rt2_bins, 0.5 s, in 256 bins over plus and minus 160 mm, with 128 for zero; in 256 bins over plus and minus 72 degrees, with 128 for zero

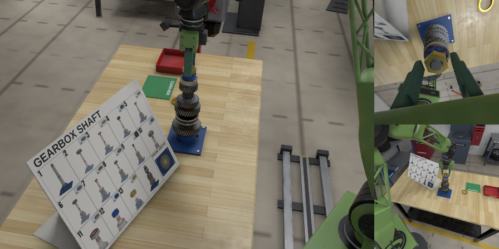R 679 51 1142, 0 0 -100, 52 -85 0, 49. Base. Camera -21 924 1772, 50 -63 -60, -76 -65 4

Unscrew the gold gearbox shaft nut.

0 128 128 128 128 128 128 232 128 128 128
